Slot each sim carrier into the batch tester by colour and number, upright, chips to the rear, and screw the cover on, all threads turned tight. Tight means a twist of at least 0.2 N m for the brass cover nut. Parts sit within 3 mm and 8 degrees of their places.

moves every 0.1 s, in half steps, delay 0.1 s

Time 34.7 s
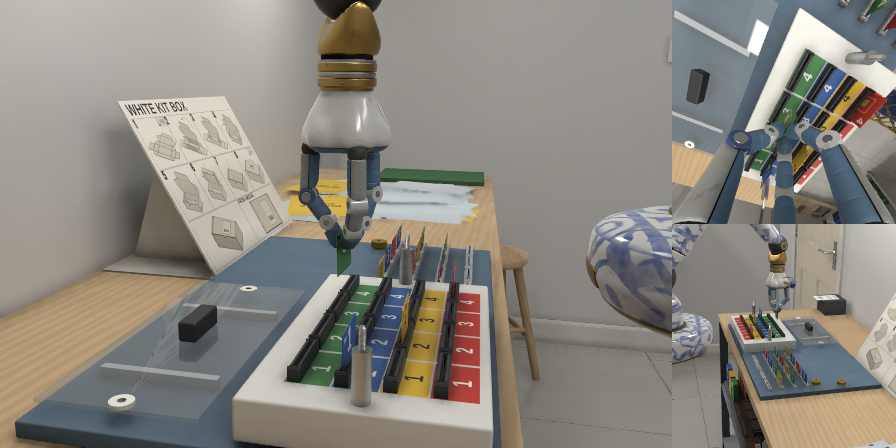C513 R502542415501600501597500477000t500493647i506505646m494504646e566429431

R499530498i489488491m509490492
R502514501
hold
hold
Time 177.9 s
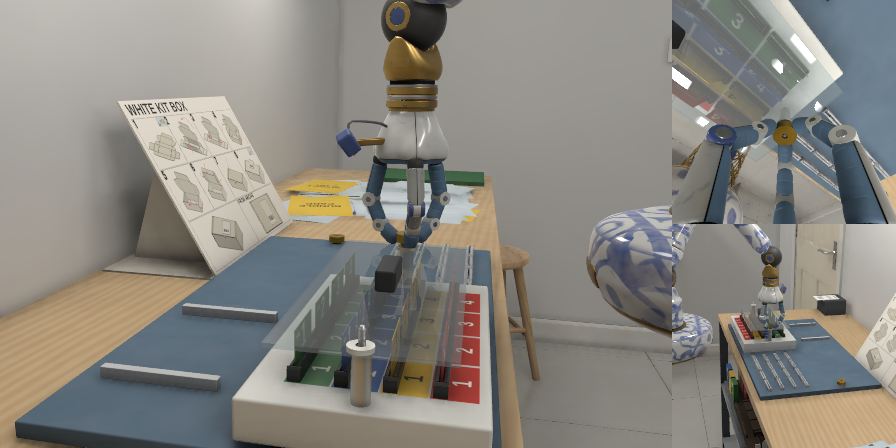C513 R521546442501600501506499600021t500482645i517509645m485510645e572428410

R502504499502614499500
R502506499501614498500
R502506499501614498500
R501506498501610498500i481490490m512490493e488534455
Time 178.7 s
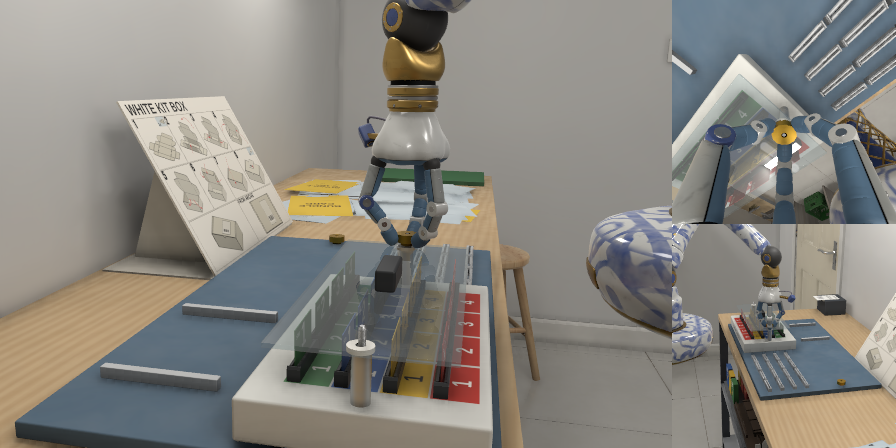C513 R521545442500600501600500503021t500481645i518507645m486509644e569438394

hold
R502504501t500510496i485493493m509493495
R502502501499494498500t500503499i495497498m503498499
R502502501498474499500t500499500i501500500m499500500
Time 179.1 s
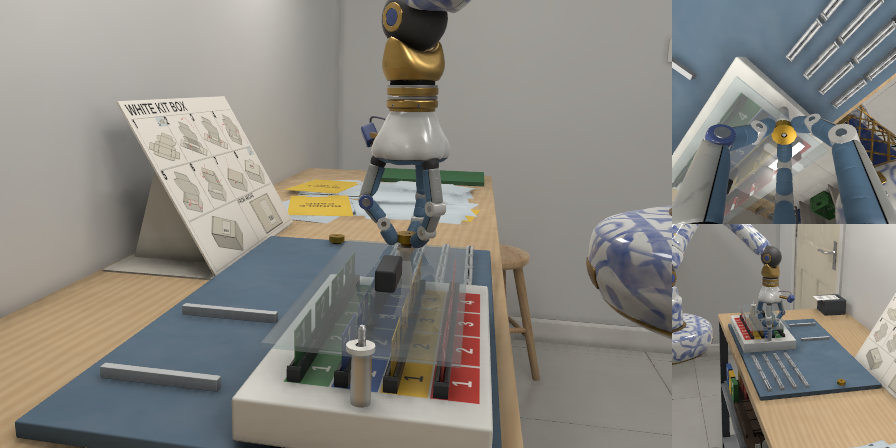C513 R521545442500600501600500502021t500481645i518508645m485509644e569438393

R502504499500450500500t500499500i501500500m499501500
R502502499500420500500t500498500i502500500
R501500498498394499500
R500500500498384501500
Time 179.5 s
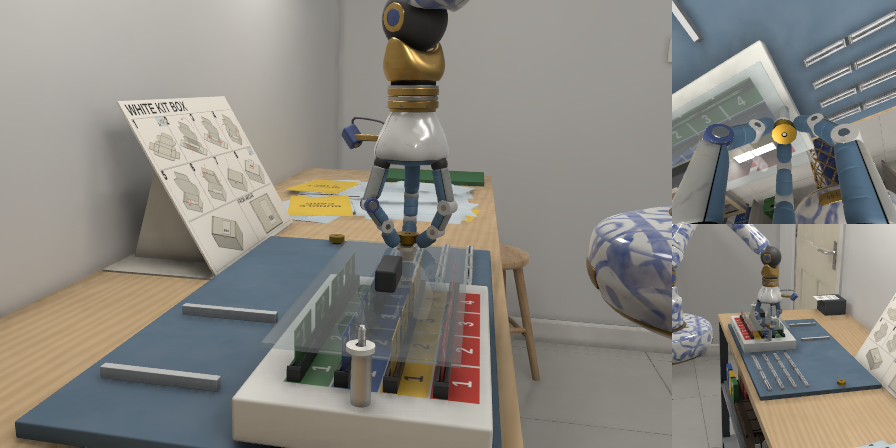C513 R522545442501600501593499537025t500479645i520510646m484510645e570435397

R500500500498384501500i499498499e507476540
R500498500498386501500
R498498499498386501500t500501500
R499500498498386501500i498494499
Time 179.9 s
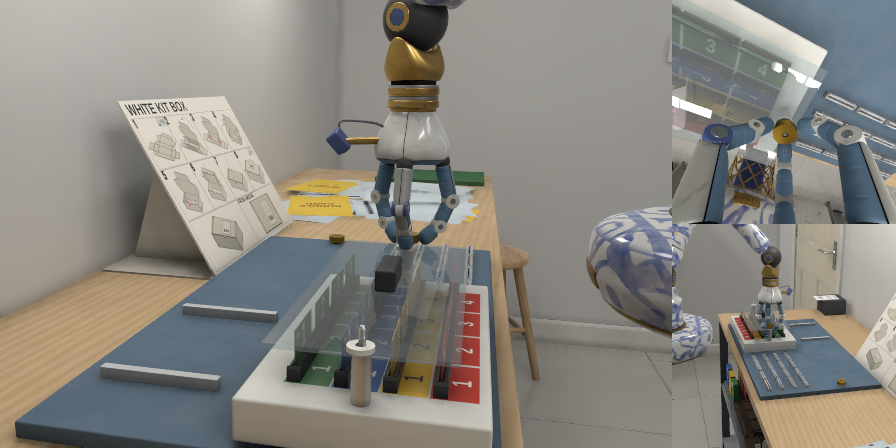C513 R522546442501600501521499598028t500478645i519516646m484510645e571429406

R497498495498384501500i500490499
R498498493498384501500i502486499
R496498493498384501500i506483499
R501498498498386501500i504491499m500500499
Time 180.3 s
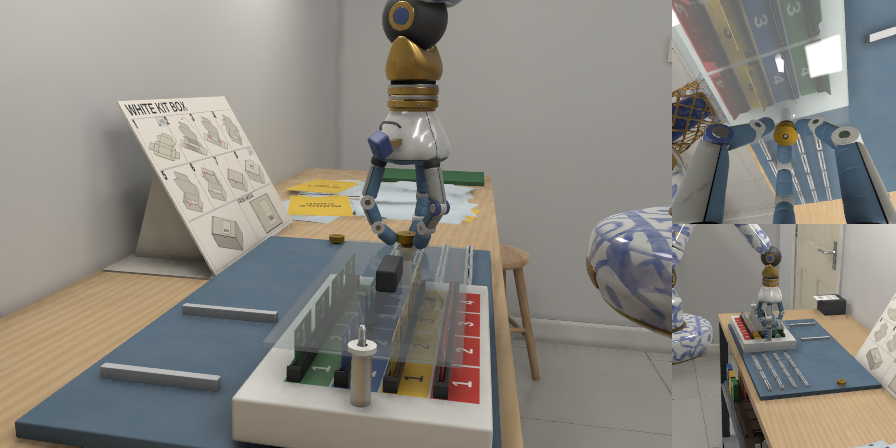C513 R522546442501600501438500578027t500479645i518511646m482511645e573426415

R500498500498386501500e505492526
R500500500500386500500i502500500
R498500499500386500500i500503501m504501499
R500498500498386499500i500504501m505500499
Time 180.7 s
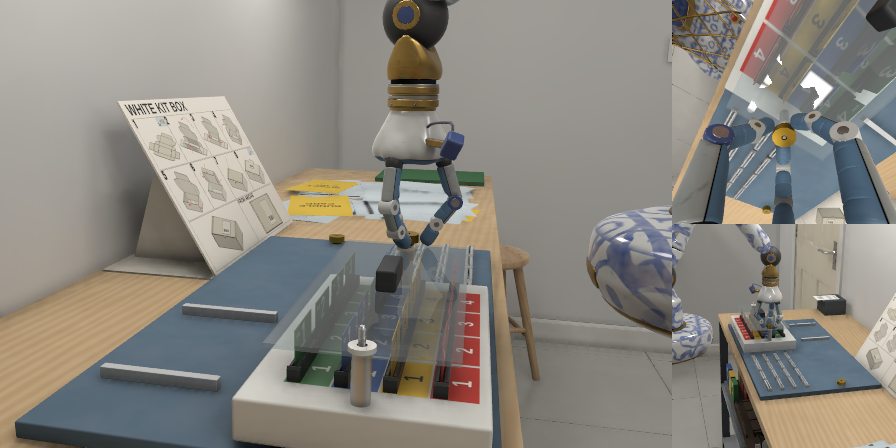C513 R522546441501600501400501502028t500479645i521505645m480511645e574424422

R500498500498386501500
R500500500498386501500m505500499
R500500500500386500500
R500498500500386500500m504499499
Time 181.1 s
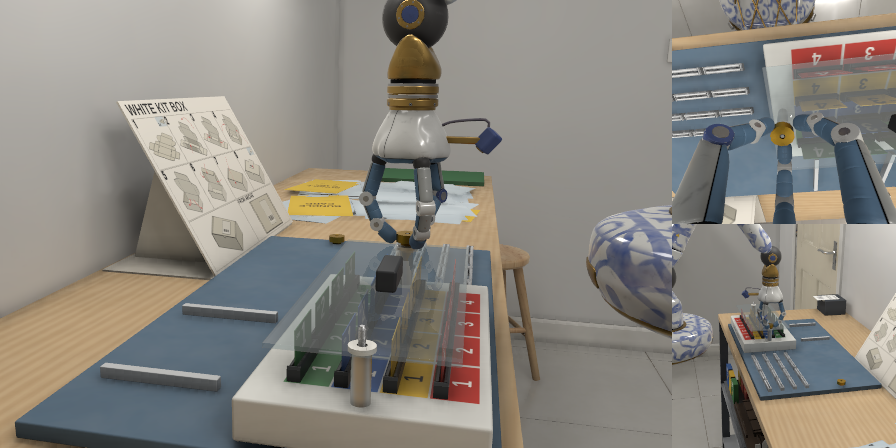C513 R522546442501600500434501425027t500479645i520509646m482511645e575423429

R500498500500386500500
R500500500498386499500
R500500500498386499500t500501499m503499498
R500498500498386501500e504498520
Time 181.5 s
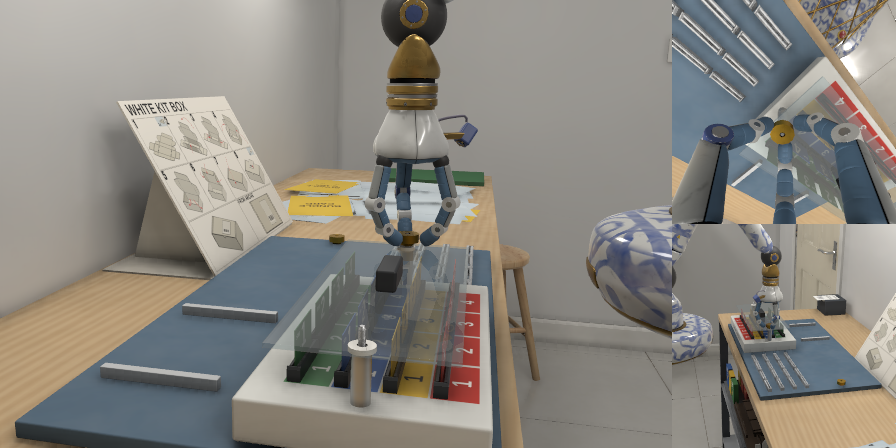C513 R522546442501600501516500401026t500478646i521509646m484511645e575422435

R500498500499390502500
R500500500500410500500
R502500501500436500500m501500500
R502500501500466500500
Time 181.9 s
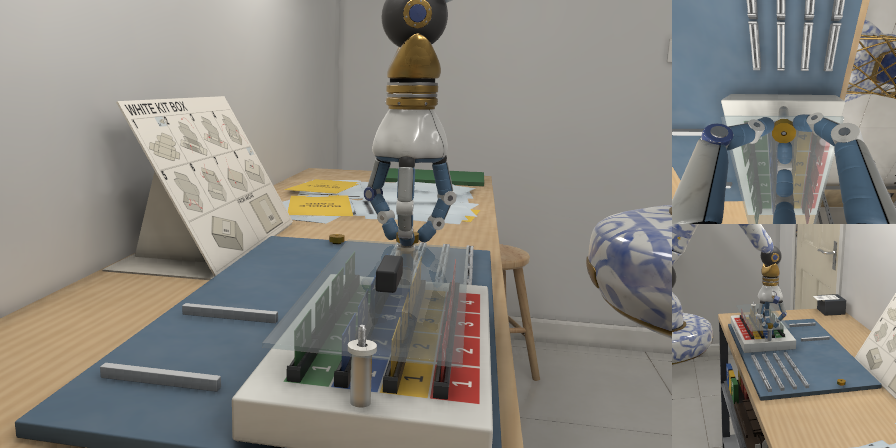C513 R521546441501600501579500439026t500478645i521509646m484510644e576422439

Rm500500501
hold
hold
Rt500496502i496501501m500499502
hold
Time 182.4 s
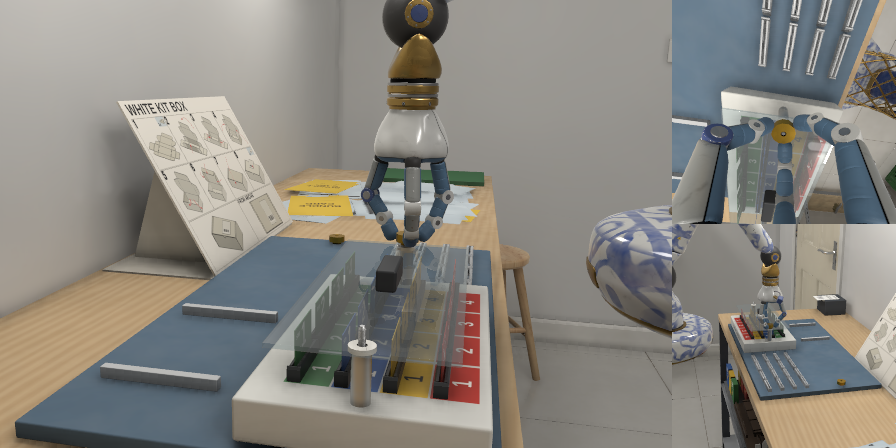C513 R522546442501600501584500446026t500478645i521509646m484511645e576422440

Ri496500501m501498502
R500500500500504500500t500502499i497499498m501498499
R500500500500524500500t500509497i490494495m509494495
R500502500500550500500t500515494i483490490m516490490
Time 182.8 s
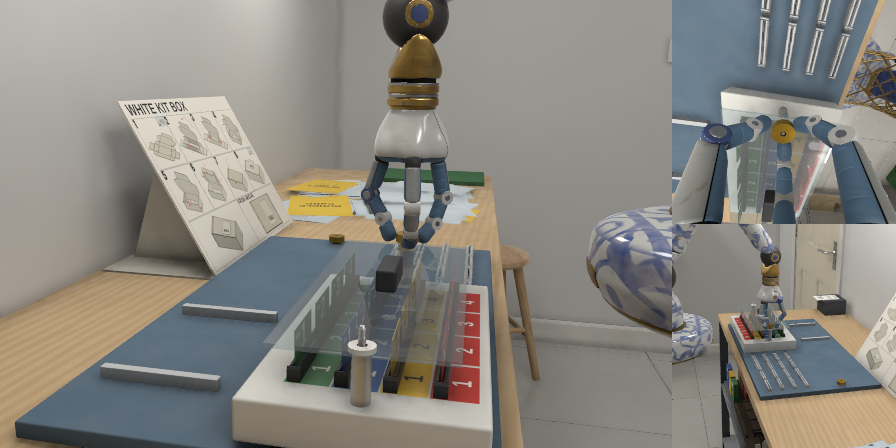C513 R522546442501600501584500445027t500475647i518510647m484510647e576422440

R498500501500580500500t500514494i482490489m517489489
R499500502500602500500
R500500500502612501500
R500500500502614501500
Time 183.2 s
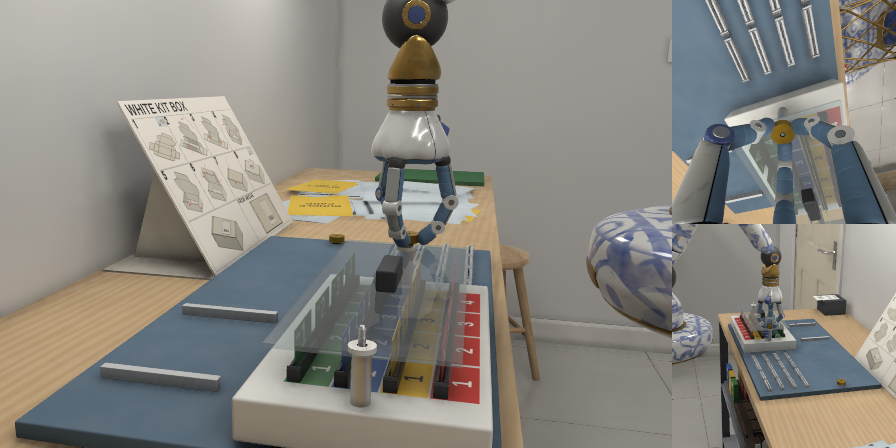C513 R522546441501600500541500409021t500480645i515509645m486509645e576422437

R502500501500614500500e495502469
R502500501501614498500
R502500501501614498500
R504500501500616500500
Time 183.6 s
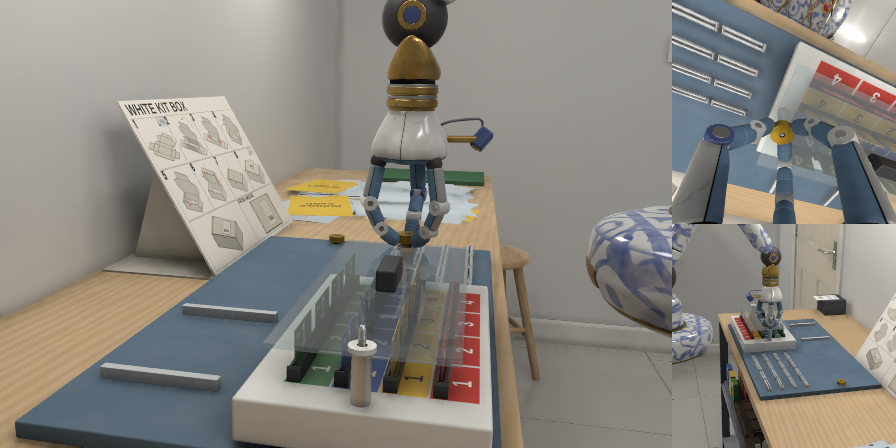C513 R521546442501600501456501410020t500480645i515509645m486509645e575422431

R504500499500614500500
R504502499501614498500
R504502499501614498500
R505502497501614498500e494508463
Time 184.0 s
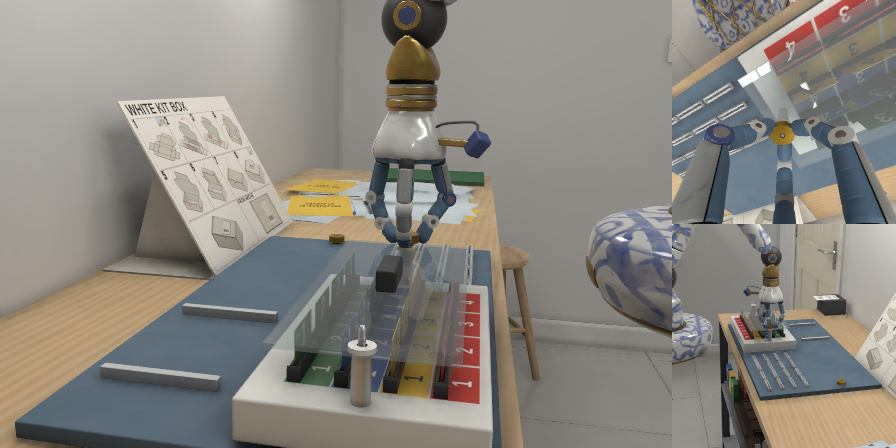C513 R521546442500600501403500477020t500480645i514509645m485510645e574423425

R505502497501614498500
R506502495501614498500
R506502495501614498500
R504502495501614498500
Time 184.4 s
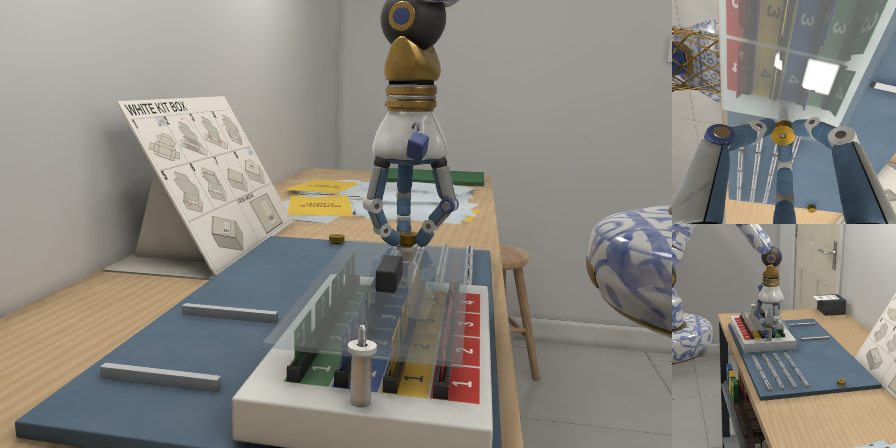C513 R521546442500600501420500560021t500481645i514510645m485510645e573425418

R504504495501614498500e493516460
R504504495501614498500
R504504495501614498500
R504504495501614498500
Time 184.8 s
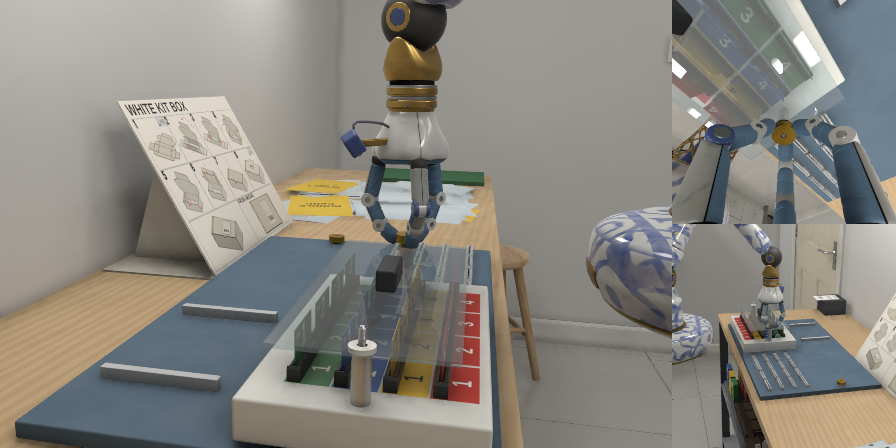C513 R521546442501600501495499600021t500481645i515510645m486511645e572428410

R502504494501614498500e489526453
R502506494502614499500
R501506496502614499500
R501506496501610498500
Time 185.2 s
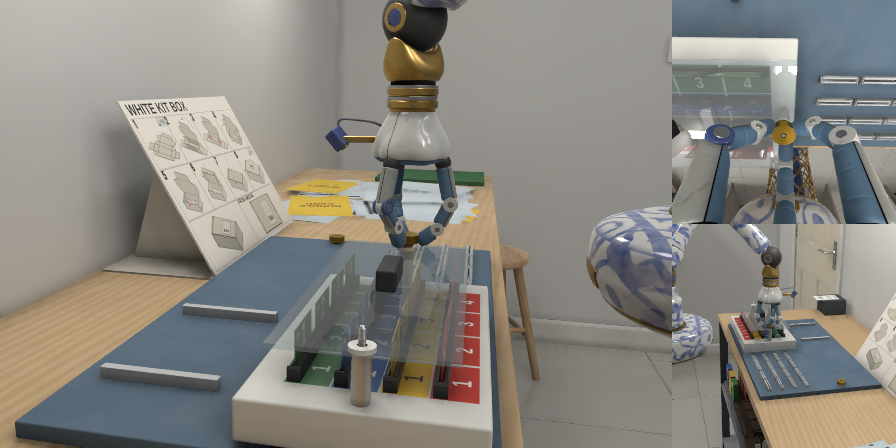C513 R521546442500600501574499568020t500481645i516510645m487511645e570433401

R501506496501590498500
R501506498501564498500
R501506498499534498500i483491491m514487491
hold
